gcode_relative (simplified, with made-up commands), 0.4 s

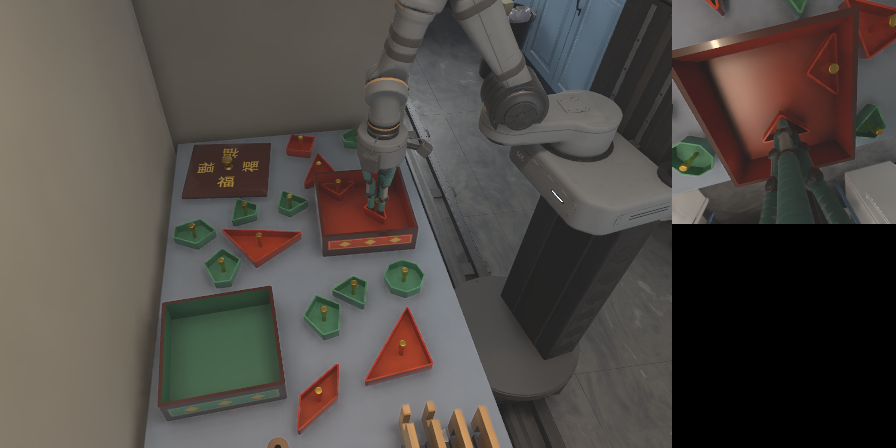R 445 -103 55, 0 0 -100, 31 -95 0, 12. Base. Camera 792 654 856, -22 -65 -73, -95 31 0

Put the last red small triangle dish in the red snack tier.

G91 G1 X0.0 Y0.0 Z-3.8 A0.0 B0.0 C0.0 S8.5
